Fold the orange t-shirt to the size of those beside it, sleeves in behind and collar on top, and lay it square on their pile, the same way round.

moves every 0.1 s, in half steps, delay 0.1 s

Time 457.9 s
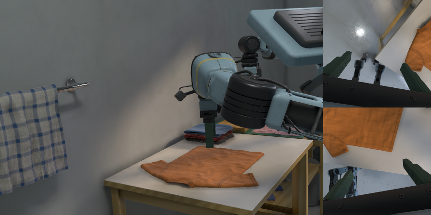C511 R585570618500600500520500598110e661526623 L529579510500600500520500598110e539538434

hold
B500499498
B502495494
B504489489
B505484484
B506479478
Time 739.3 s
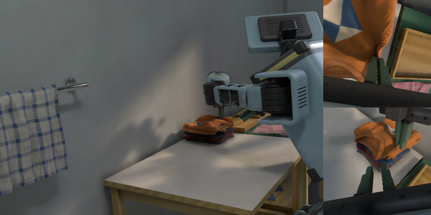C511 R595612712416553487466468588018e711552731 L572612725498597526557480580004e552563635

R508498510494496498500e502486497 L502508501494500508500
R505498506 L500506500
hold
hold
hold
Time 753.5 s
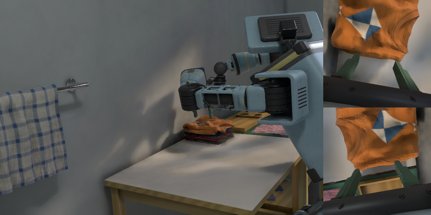C511 R568602729489598484418500557079e650535729 L545601695511598516582500443079e525562611

R498510496501500498500 L505510503499500502500
R498512496e489496495 L503510502
R498512496e493494495 L502510504
R498510496e498500499 L504510505498500499500
R499510497e499506502 L503510502497500501500
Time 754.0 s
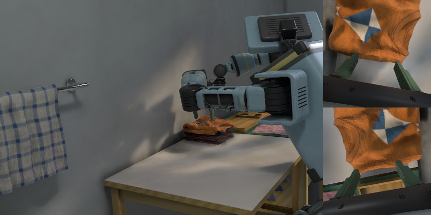C511 R568604728490598485418500557079e649534728 L546604696510598516582500443079e525562612

R499512497503500499500 L502510501
R499512497 L502510501
R498510496 L503510502
R498512499 L502512501
R500512500 L501512503
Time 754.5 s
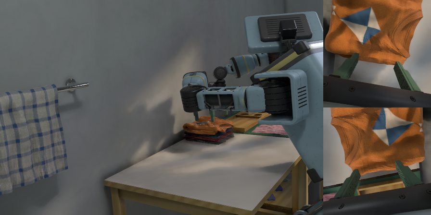C511 R568608727490598486418500557079e648536728 L547607697510598515582500443079e526564613

R500512500 L501512503
R498510499 L502512501
R498510499 L502512501
R498512499 L500510500
R500512500 L500510500
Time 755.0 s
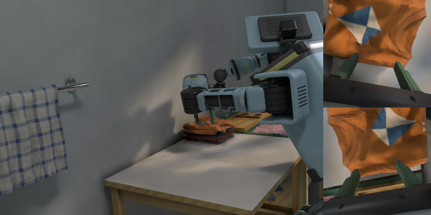C511 R567610727490598486418500557079e648537729 L547610697510598515582500443079e527565613

R501512498 L500512500
R500512500 L500512500
R500512500 L500512500
R500510500 L500512500
R500510500 L500512500
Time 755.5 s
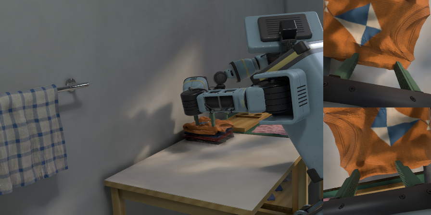C511 R567614727490598486418500557079e647539729 L547613697510598515582500443079e527568613

R500512500 L500510500
R500512500 L500512500
R500512500 L500512500
R500512500 L500512500
R500512500 L500512500
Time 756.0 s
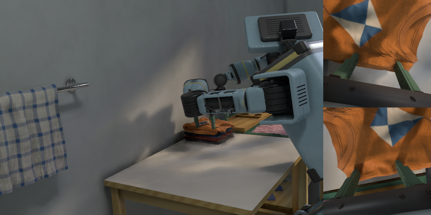C511 R567617727490598486418500557079e647541729 L547616697510598515582500443079e527569613

R500510500 L500510500e498494499
Le498492499
hold
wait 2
R500502500 L500502500
R500504500 L500504500
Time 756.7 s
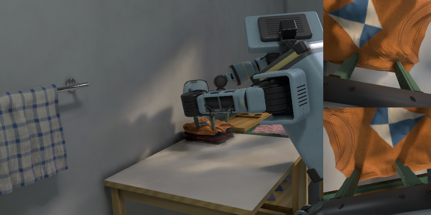C511 R567618727490598486418500557079e647542729 L547617697510598515582500443079e527569613

R500506500e495494497 L500506500
R500508500e495494497 L500508500
R500508500e500502500 L500508500
R500508500 L500508500
hold
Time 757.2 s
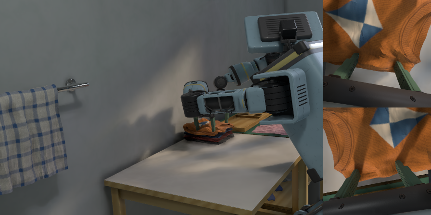C511 R567620727490598486418500557079e646542729 L547619697510598515582500443079e527570613

R500502500
R500502500 L500502500
hold
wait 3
R500498500 L500498500
R500486500 L500486500
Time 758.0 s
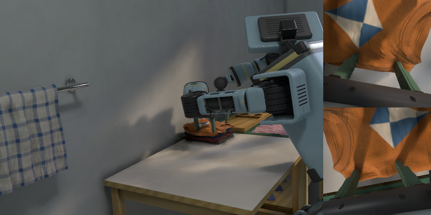C511 R567620727490598486418500557079e646542729 L547620697510598515582500443079e527570613

R500474500 L500472500
R499464502 L497464501
R497462501 L497462501
R496464502 L496464502
R495468504 L495468504
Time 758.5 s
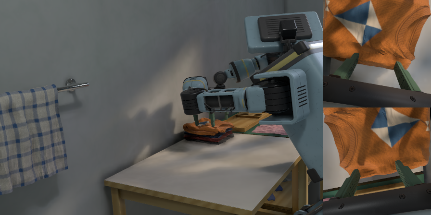C511 R567612727490598486418500557079e647538729 L546611697510598515582500443079e526566613

R489472509e491486492 L489472509
R481478514 L481476514
R477486516 L476486517
R474496516 L473496518
R476506517 L475504519
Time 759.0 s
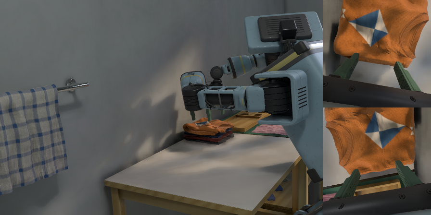C511 R563607730490598486418500557079e644537727 L542606700510598515582500443079e528563615

R478510519 L478510519
R484512513 L485512511
R491512506 L491512506
R496512502 L496512502
R499512502 L499514502
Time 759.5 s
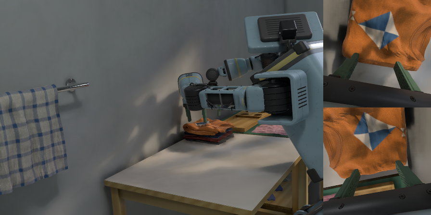C511 R558609733490598486418500557079e639541725 L538608704510598514582500443079e530563618

R499512502 L499512502
R499510502 L500510500
L500506500
hold
hold
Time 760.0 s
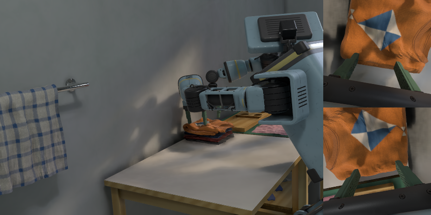C511 R558612733490598486418500557079e638543725 L538611704510598515582500443079e531565618

hold
R500502500 L500502500
R500506500 L500506500
R500510500 L500510500
R500512500 L500510500
R500512500 L500510500
R501512498e498500499 L500512500
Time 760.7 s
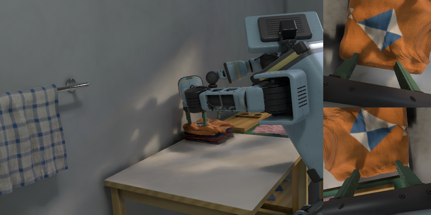C511 R558613733490598486418500557079e638544725 L538613704510598515582500443079e531566618

R500512500e495496497 L500512500
R500510500e496502499 L500512500
R500512500 L500512500
R500512500 L500512500
R500510500 L500510500
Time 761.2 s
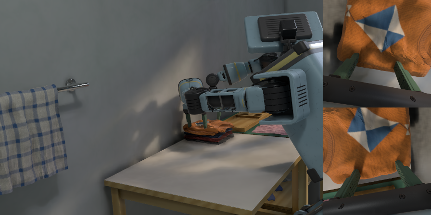C511 R558617733490598486418500557079e637545725 L538616704510598515582500443079e531567618

R500512500 L500512500
R500512500 L500512500
R500510500 L500510500
R500508500 L500508500
hold
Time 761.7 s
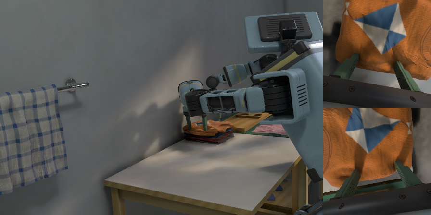C511 R558619733490598486418500557079e637546725 L538619704510598515582500443079e531569618

hold
hold
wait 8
R500494500 L500494500
R500486500 L500486500
R502480501 L499480497
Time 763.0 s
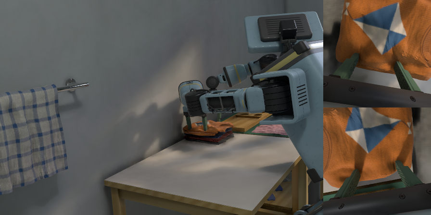C511 R558619733490598486418500557079e637546725 L538618704510598515582500443079e531569618

R502478501 L499478497e495480497
R502474501 L499474497e496478499
R502470501 L499470497
R504468501 L501468496
R504466501 L501466496
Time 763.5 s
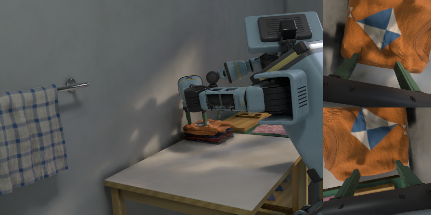C511 R559612734490598486418500557079e638543726 L538611703510598515582500443079e530565618

R506464502e504476498 L501464496
R508462503500500500503 L500464493500500500503
R513462502497500501500 L502462487
R517462500497500501503 L504464481501500498505
R522462500499500502500 L506464477
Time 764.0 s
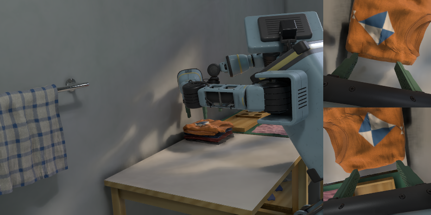C511 R561602734489598485418500557085e641538726 L538602700510598515582500443086e529560616

R524462500499500502503 L507466476503500499500
R526466501497500501500 L508466474503500499500
R524468500497500501500e528476502 L508470474501500498504
R523472499e525480503 L506474477
R518476498e522488503 L506478480501500498500
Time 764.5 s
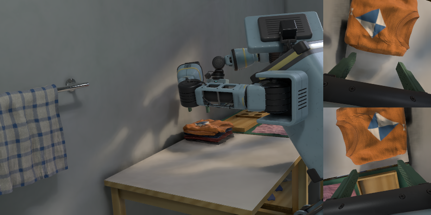C511 R568593734488598484418500557088e649533728 L540593694511598517582500443090e524558610

R510486500e514492500 L505488489
R503496499500500500503 L501496496
hold
hold
hold
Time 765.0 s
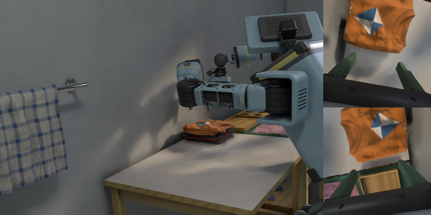C511 R570590734488598483418500557091e652531728 L540590692512598517582500443090e522557608

hold
R506496499 L502496494500500500503
R511490498499500502503 L503490488500500500504
R516484499 L505486482
R517484497500500500505 L507484478
R519484494498500499500 L505484475
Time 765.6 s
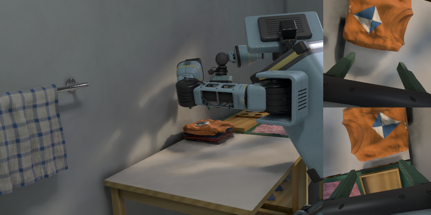C511 R572588734488598483418499557096e655529729 L541588689511598518583500443094e521556605

R522484493 L506484470501500498504
R527484492 L508484464e485492473
R528484490500500500503 L507484461e484490467
R531484490499500502500 L508486457
R531486490e536508510 L508488452
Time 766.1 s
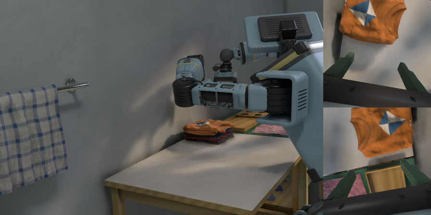C511 R578584732488598482418500557099e661527729 L543584681512598518583501444098e518554599

R532488488 L508488450
R535494488 L509490448499502497503
R539492486e540508508 L510494444
R540496484e541518511 L509496441501500498500
R540498484497500501500 L509498438
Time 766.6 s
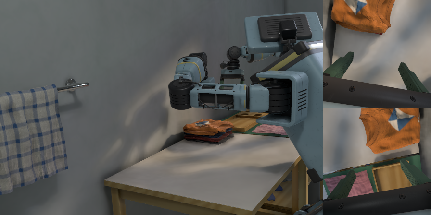C511 R588581728487597482418500557099e674530732 L545581665513597519582500443101e512555585

R541498482 L509498434
R542496481e543522508 L509498431
R542496481e542522507 L509496431
R541500482 L508498432
R541498482 L506498434499500497500
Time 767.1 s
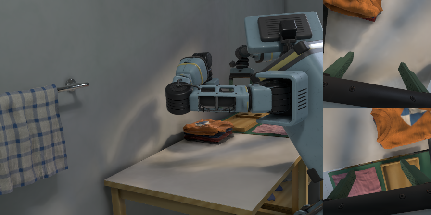C511 R598581724486597481418500557099e683534734 L547581649513597520582501443101e510556573

R539498483e537524503 L507500437
R536498483e535522502 L506500441
R532502485e530512499 L506500448500500500500
R525500488499500502500e527504496 L504498455
R515500493 L502500472
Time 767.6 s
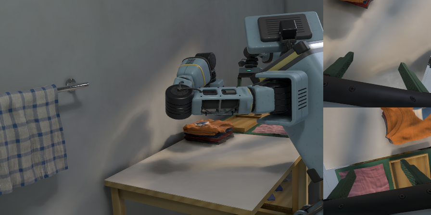C511 R609581719486597481418500557099e694538734 L549581632513597520582500443101e510557555

L501500491
R500502500
hold
hold
hold
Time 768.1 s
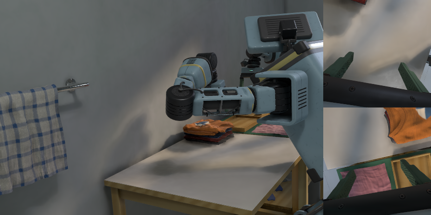C511 R610581718486597480418500557099e695538734 L549580630514597520582500443101e510557554

hold
hold
hold
hold
hold
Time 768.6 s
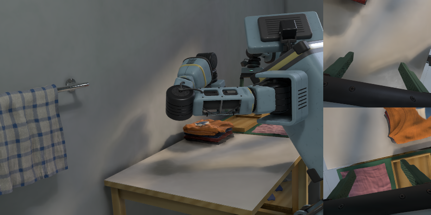C511 R610581718486597480418500557099e695538734 L549580630514597520582500443101e510557554

hold
hold
hold
hold
hold
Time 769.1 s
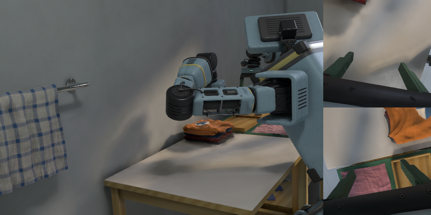C511 R610581718486597480418500557099e695538734 L549580630514597520582500443101e510557554

done
